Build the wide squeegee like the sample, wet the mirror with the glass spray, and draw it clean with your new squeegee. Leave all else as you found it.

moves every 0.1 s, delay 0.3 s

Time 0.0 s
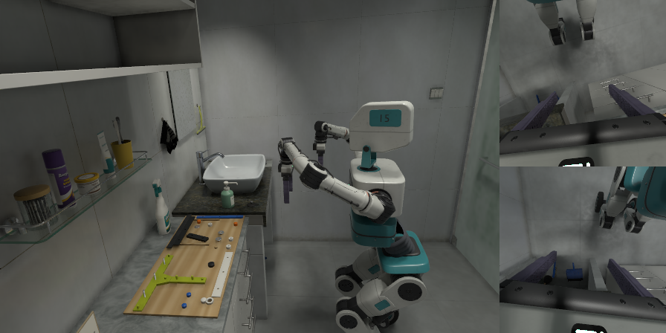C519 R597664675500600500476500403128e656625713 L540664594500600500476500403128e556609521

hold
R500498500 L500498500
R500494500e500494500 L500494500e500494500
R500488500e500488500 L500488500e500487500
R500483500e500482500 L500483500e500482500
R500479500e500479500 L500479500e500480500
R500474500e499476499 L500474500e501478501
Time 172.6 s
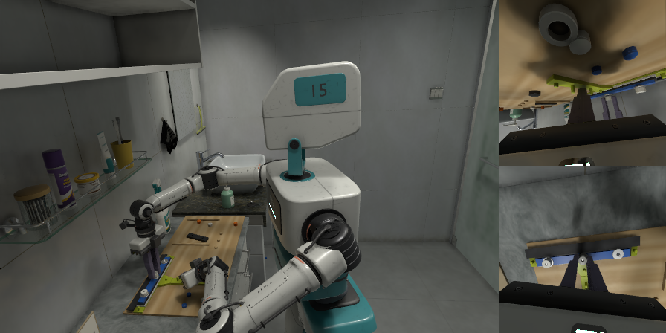C519 R403683483500600500546500589021e454611538 L429686483443555561427500432000e479633369

R499505500500551500500e500500500
R499505500500551500500e500499500
R499505500500552500500
R499505500500549500500
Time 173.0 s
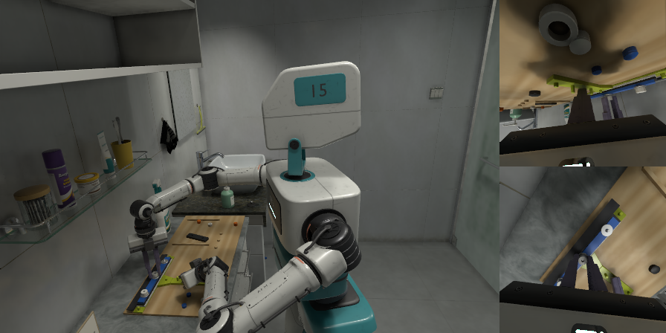C519 R403683483500600500595500532021e454612538 L429686483443555561427500432000e479633369

R499505500500530500500
R499505500500511500500
hold
hold
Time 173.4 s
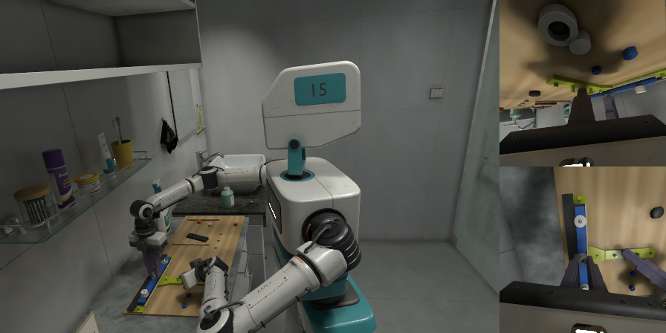C519 R403683483500600500593500463021e454612538 L429686483443555561427500432000e479633369

R499501500
hold
hold
hold
R499503500500499500510 L500506499
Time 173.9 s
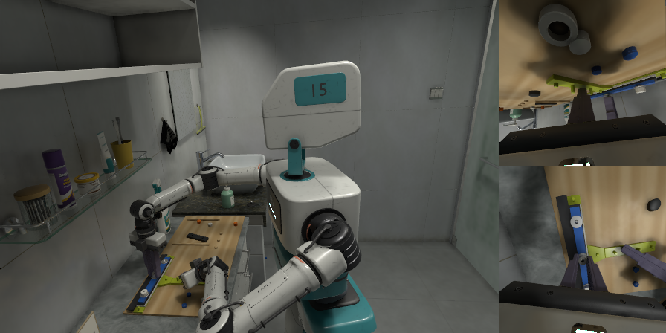C519 R403683483500600500591500459021e454612538 L429686483443555561427500432000e479633369

R499505500500495500509 L500507499
R499505500500476500500
R499505500500456500500
R499502500500448500500
R500500500500446500500
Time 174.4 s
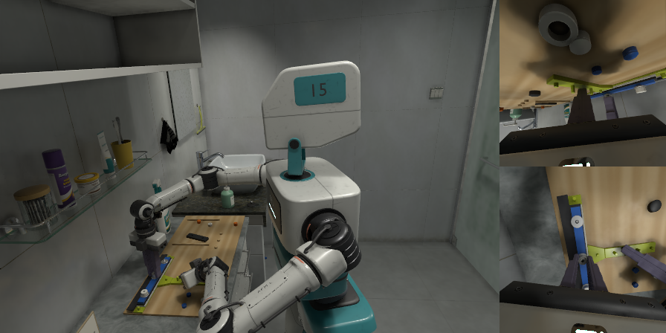C519 R403683483500600500592500461021e454612538 L429686483443555561427500432000e479633369

R500500500500446500500
R499500500500446500500
R499500501500445500500
R499500500500445500500
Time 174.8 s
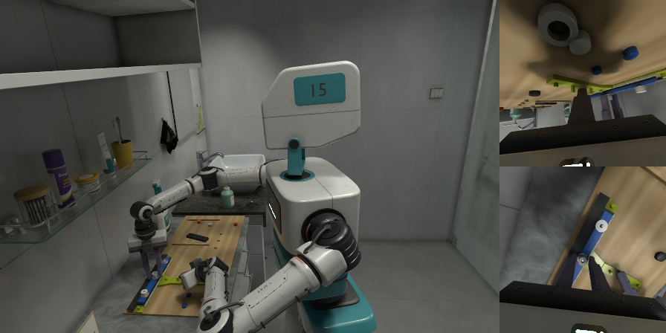C519 R403684483500600500594500533030e454612537 L429686483443555561427500432000e479634369

R500500500500446500500
R500500500500446500500
R499501500500446500500
R499501500500446500500
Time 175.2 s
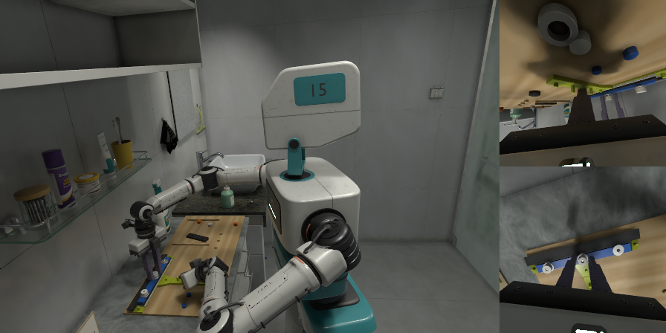C519 R403684483500600500550500587030e454611537 L429686483443555561427500432000e480634369

R500500500500446499500
R500500501500446499500
R499501500500445500500
R499501500500445500500
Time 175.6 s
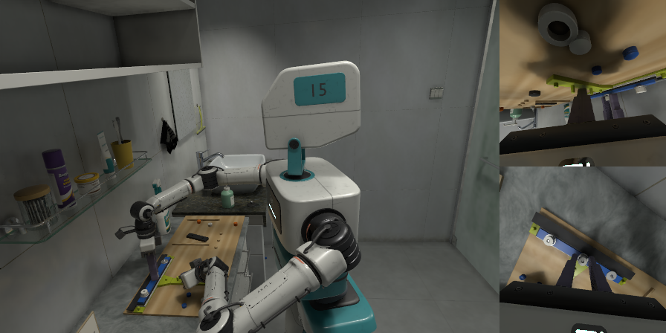C519 R403684483500600500471500596030e454611538 L429686483443555561427500432000e480634369

R500500500500446500500
R500500500500446500500
R500501500500446499500
R499501500500446499500
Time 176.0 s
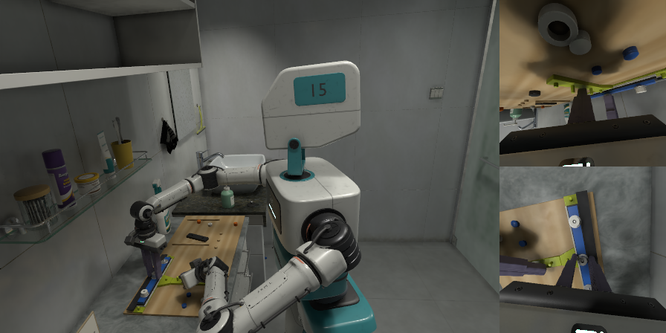C519 R403684483500600500406500535030e454611537 L429686483443555561427500432000e480634369

R499501500500446500500
R499500500500446500500
R500500501500445500500
R500500500500445500500
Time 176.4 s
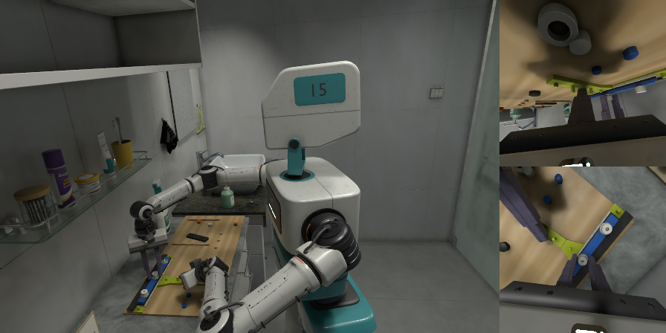C519 R403684483500600500410500456030e454611537 L429686483443555561427500432000e480634369

R499501500500446500500
R499501500500446500500
R499500500500446500500
R500500500500449500486
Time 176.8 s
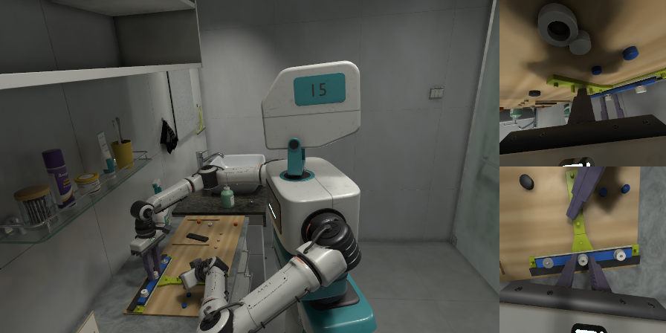C519 R403684483500600500471500404030e454610538 L429686483443555561427500432000e480634369

R500500500500467500500
R499501500500491500500
R499501500500520500500
R499501500500543500500
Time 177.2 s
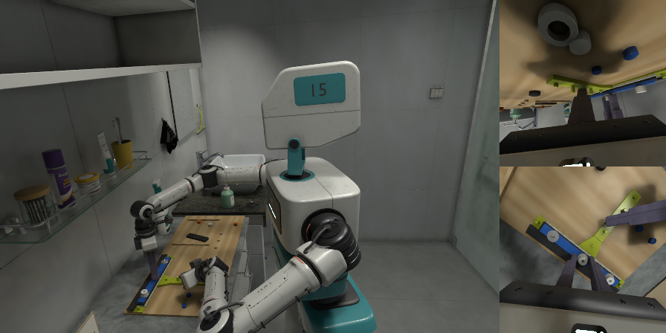C519 R403684483500600499540500408030e454610538 L429686483443555561427500432000e480634369

R499501500500553500492e500497500
R499501500500555500500
R499501500500555500500
R499501500500555499500
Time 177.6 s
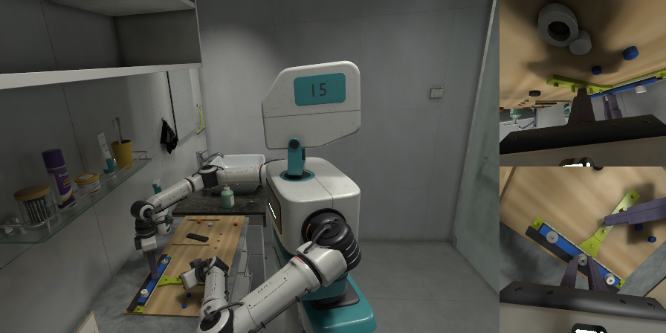C519 R403684483500600499529500404021e454610538 L429686483443555561427500432000e480634369

R499501500500555500500
R499501501500555500500
R499501501500555500500
R499501501500554500500
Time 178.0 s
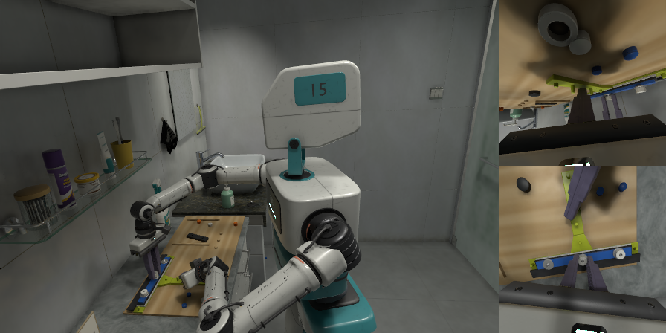C519 R403684482500600500449500414021e454610538 L429686483443555561427500432000e480634369

R499501501500554500500
R499501501500555500500
R499501501500555500500
R499501501500555500500
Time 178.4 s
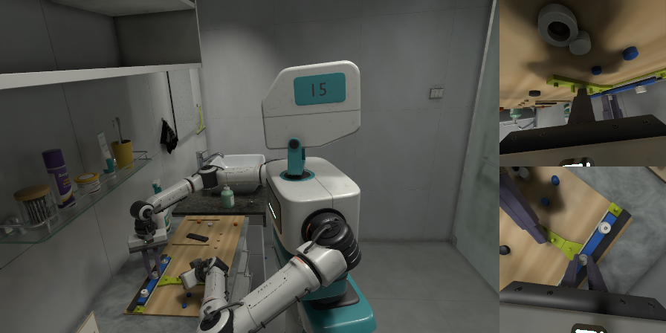C519 R403684482500600500402500479021e454610538 L429686483443555561427500432000e480634369

R500501501500555500500
R500501501500555500500
R500501501500555500500e500499501
R500501500500555500500
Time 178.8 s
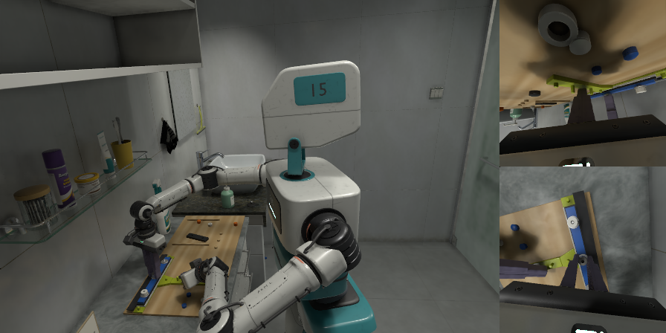C519 R403684482500600500418500557021e454611537 L429686483443555561427500432000e480634369

R500501500500554500500
R500501500500554500500
R500501500500555500500
R500501500500555500500
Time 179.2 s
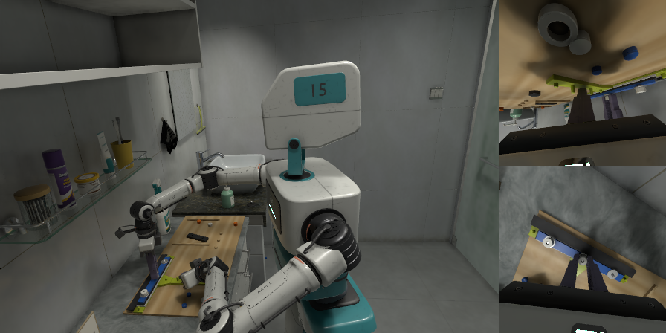C519 R403684483500600500487500599021e454611538 L429686483443555561427500432000e479634369

R500501500500555500500
R500501500500555500500
R500501500500554500500
R500501500500554500500e499498499
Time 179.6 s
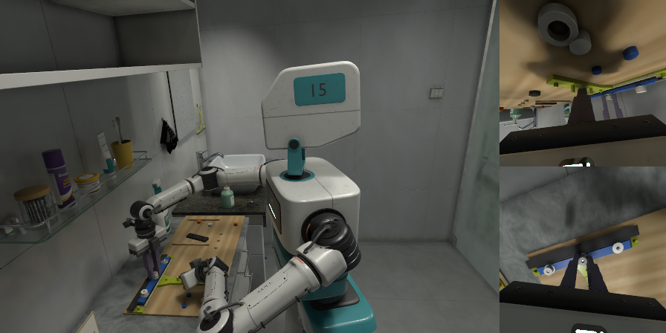C519 R403684483500600500563500577021e454612538 L429686483443555561427500432000e479634369

R499501500500555500500
R499501500500551500500
R499501500500532500500
R499501500500512500500
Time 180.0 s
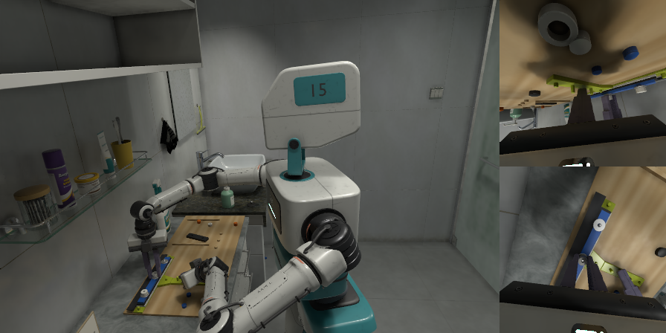C519 R403684483500600500600500507021e454612538 L429686483443555561427500432000e480634369

hold
hold
R499501500500499500510
R499501500500494500509 L500508498
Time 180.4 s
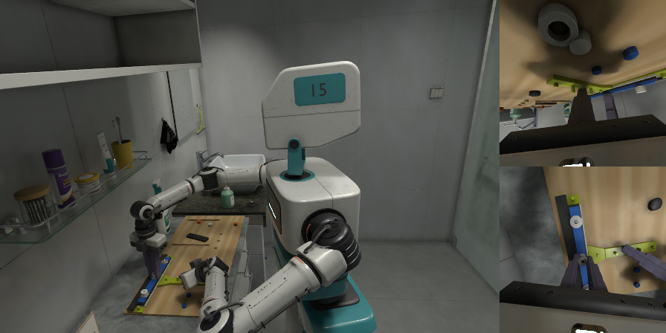C519 R403684483500600500591500459021e454612538 L429686483443555561427500432000e480634369

R499501500500475500500
R499501500500456500500
R500500500500448500500
R500500500500446500500
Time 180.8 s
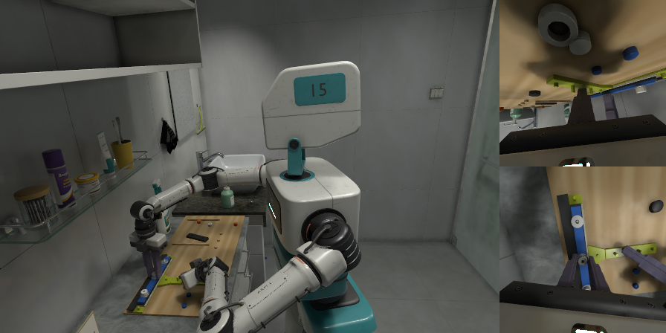C519 R403684483500600500594500466031e454612538 L429686483443554561427500432000e480634369

R499500500500445500500
R499500500500445500500
R499500500500446500500
R499501500500446500500
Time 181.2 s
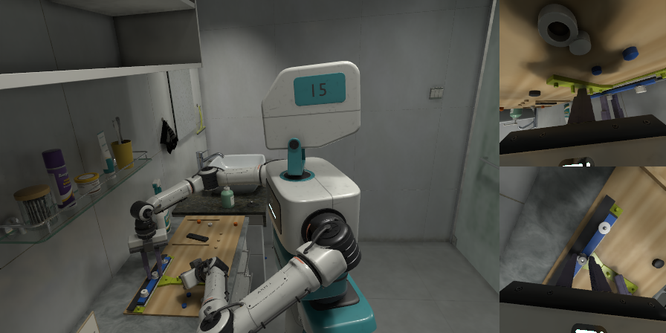C519 R403684483500600500591500542030e454612538 L429686483443554561427500432000e480634369

R499501500500446500500
R500500500500445500500
R500500500500445500500
R500501500500446500500
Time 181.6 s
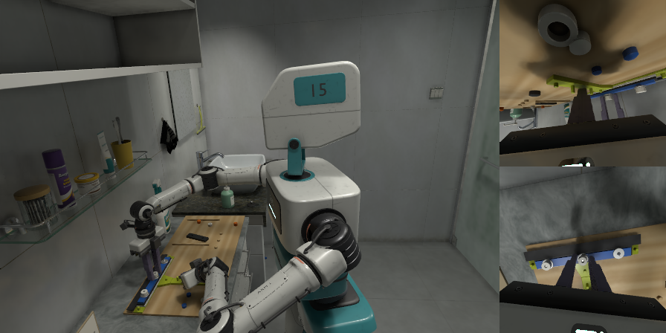C519 R403684483500600500532500595030e454611537 L429686483443554561427500432000e480634369

R499501500500446500500
R499500501500446500500
R499500501500446499500
R500501500500445499500
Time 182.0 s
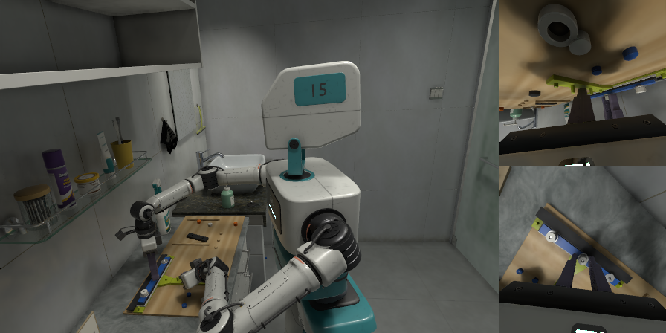C519 R403684482500600500452500588030e454611538 L429686483443554561427500432000e480634369

R500501499500445500500
R500501500500446500500
R499501501500446500500
R499501500500446500500
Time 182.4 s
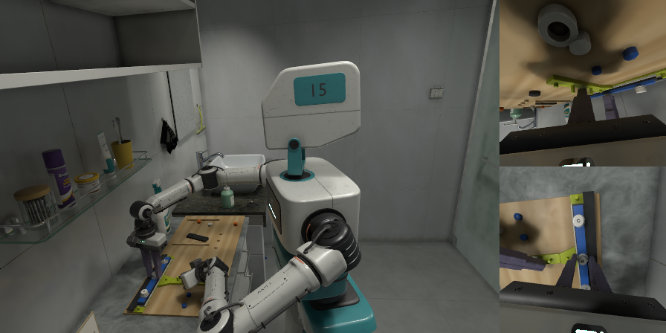C519 R403684482500600500403500525030e454611537 L429686483443554561427500432000e480634369

R499500500500445500500
R500500500500445500500
R500501500500446499500
R499501500500446499500
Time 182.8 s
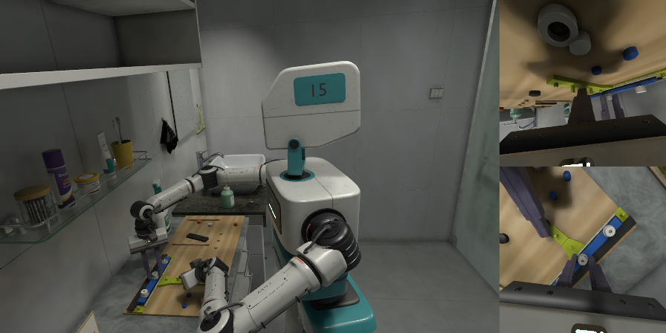C519 R403684483500600500415500447030e454611538 L429686483443554561427500432000e480634369

R499500500500446500500
R499500500500445500500
R499500500500445500500
R500501500500449500486
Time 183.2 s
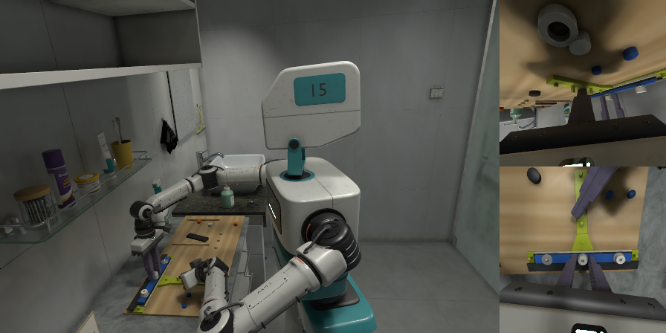C519 R403684483501600500481500402030e454611538 L429686483443554561427500432000e480634369

R500501500500468500500
R499501500500491500500
R499500500500520500500
R499500500500543500500e499497499
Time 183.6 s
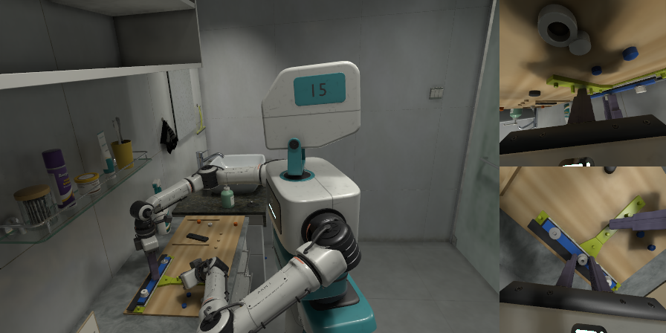C519 R403684483500600500554499416030e454610538 L429686483443554561427500432000e480634369

R499500500500553500500
R499500500500554500492
R499501500500555500500
R499501500500555500500
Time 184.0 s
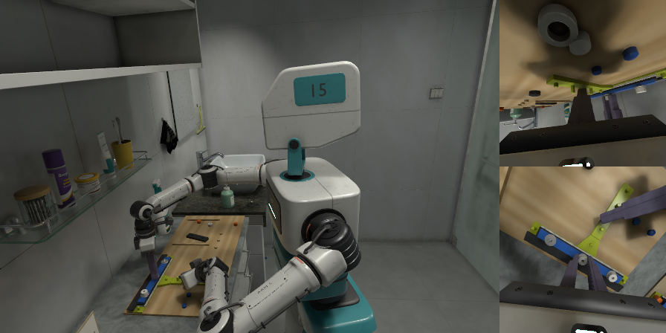C519 R403684483500600500519500402021e454610538 L429686483443554562427500432000e480634369

R499500500500555500500
R499500500500555500500
R499500500500555500500
R499500500500554500500
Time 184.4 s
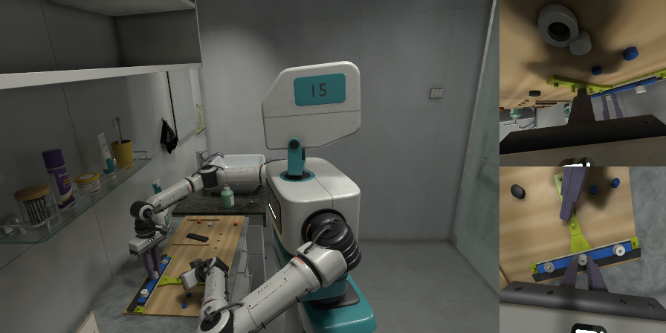C519 R403684483500600499441500419021e454610538 L429686483443554561427500432000e480634369

R499500500500554500500
R499501500500555500500
R499500500500555500500
R499500500500555500500
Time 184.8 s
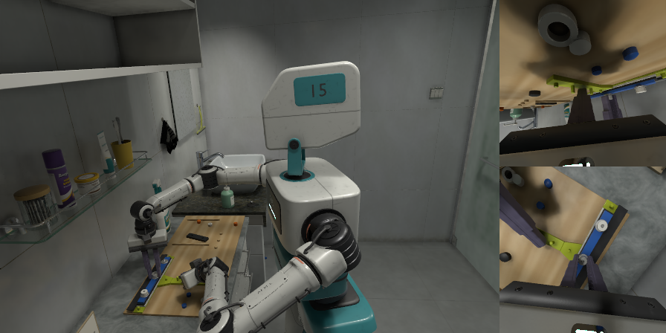C519 R403684483500600499401500488021e454611538 L429686483443554561427500432000e480634369

R499500500500555500500
R499500500500555500500e500497500
R499500500500555500500
R499501500500555500500
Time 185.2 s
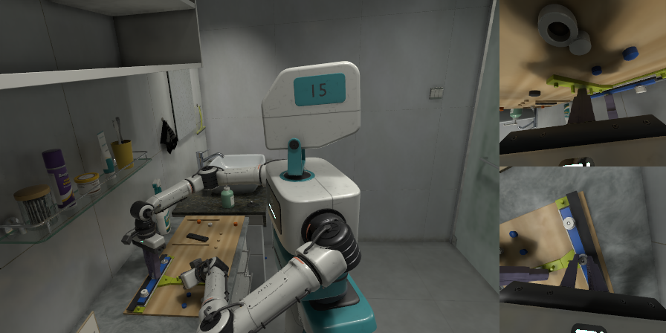C519 R403684483500600500424500565021e454611538 L429686483443554561427500432000e480634369

R499500500500554500500 L500508499
R499500500500554500500
R499500500500555500500
R499500500500555500500
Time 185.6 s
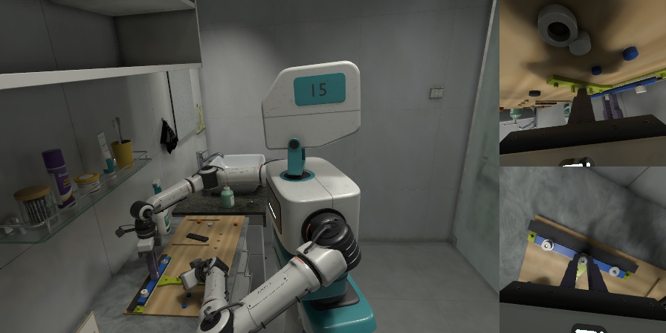C519 R403684483500600500496500600021e454611538 L429686483443554561427500432000e480634369

R499500500500555500500
R499501500500555500500
R499500500500555500500
R499500500500555500500
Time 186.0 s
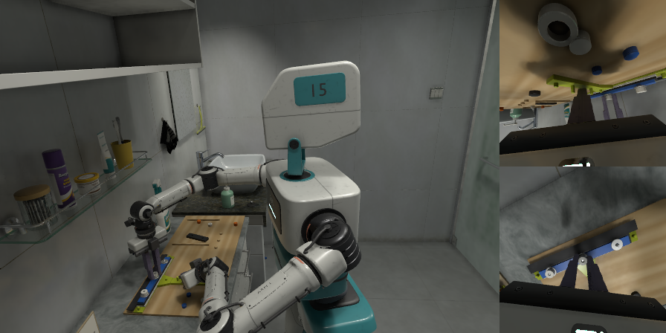C519 R403684483500600500570500571021e454611537 L429686483443554561427500432000e480634369

R499500500500554500500
R499500500500551500500
R499500500500532500500
R499500500500511500500
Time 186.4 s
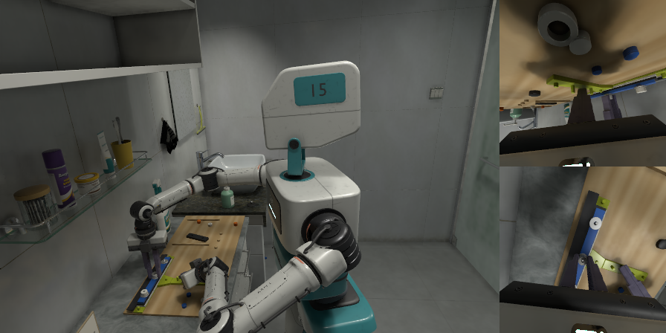C519 R403684483500600500600500497021e454612537 L429686483443554561427500432000e480634369

R499500500500502500500
hold
hold
R499500500500498500510
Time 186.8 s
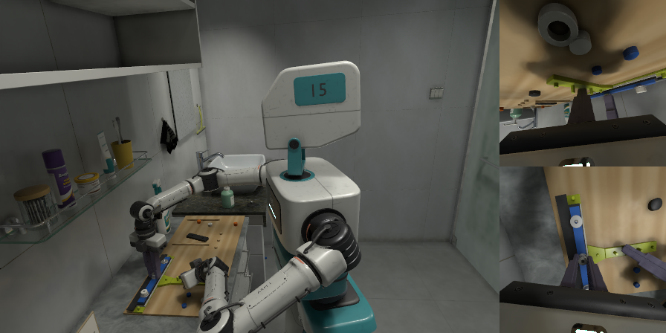C519 R403684483500600500591500459021e454613537 L429686483443554561427500432000e480634369

R499500500500494500509
R499500500500476500500
R499500500500456500500
R500501500500447500500
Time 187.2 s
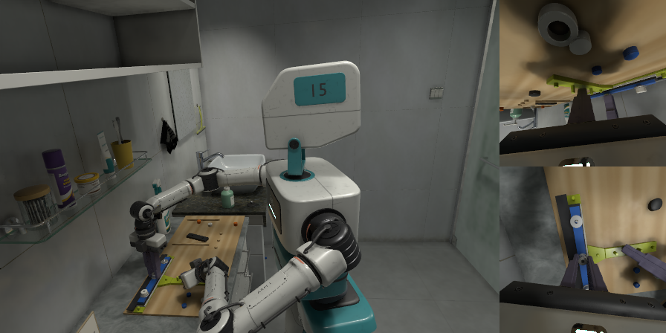C519 R403684483500600500592500460021e454613537 L429686483443554561427500432000e480634369

R500502500500446500500e500495501
R500501501500446500500
R500500501500446500500
R500500500500445500500
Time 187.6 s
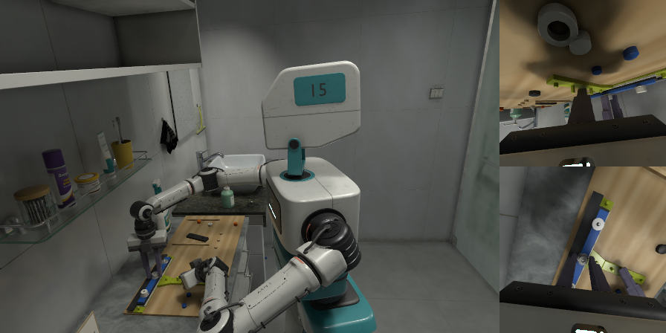C519 R403684482500600500597500523030e454612537 L429686483443554561427500432000e480634369

R499500500500445500500
R499501500500446500500
R499501500500446500500
R500501500500446500500
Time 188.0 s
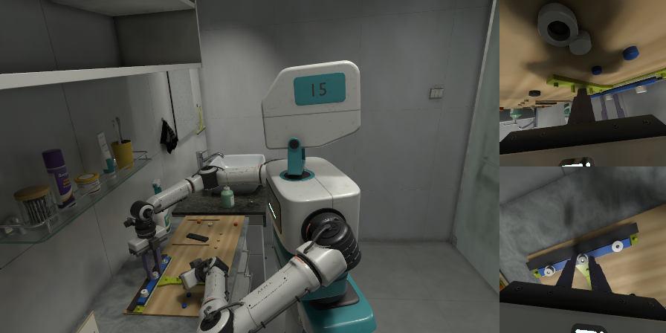C519 R403684483500600500549500587030e454611538 L429686483443554561427500432000e480634369

R500501500500446500500
R499501500500446500500
R499500500500445500500
R500500500500445500500
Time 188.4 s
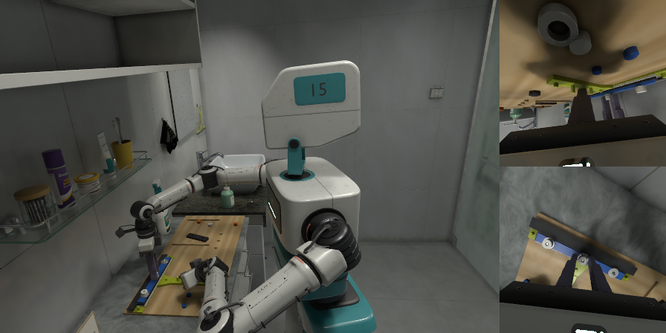C519 R403684483500600500481500598030e454611538 L429686483443554561427500432000e480634369

R500501500500446499500
R499501500500446499500
R499500500500446500500
R499500500500446500500
